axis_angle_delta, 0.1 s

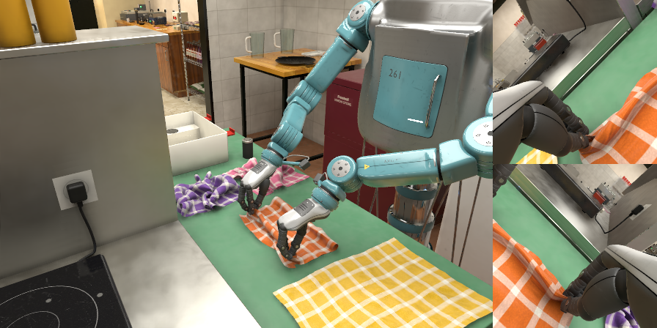R 551 -117 32, 16 1 -99, 98 7 16, 0, tips 14 37 125, 19 51 126, 5 49 124. L 575 82 32, 16 -2 -99, -98 9 -16, 0, tips 14 -38 125, 22 -48 125, 5 -48 125. Base. Camera 1006 643 601, -45 -78 -44, -86 51 -3

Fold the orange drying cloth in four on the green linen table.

right position: -0.5 -0.1 -0.8; rotation: -0.06 1.00 0.00 2.6; thumb: 0.4 2.5 -1.0; index: 0.0 -1.7 -0.7; middle: 0.0 -0.6 -0.3
left position: -0.4 0.0 -0.7; rotation: 0.18 0.98 0.01 3.0; thumb: 0.3 -1.8 -0.7; index: -0.2 1.1 -0.4; middle: 0.0 0.6 -0.3
base: 0.0 0.0 0.0
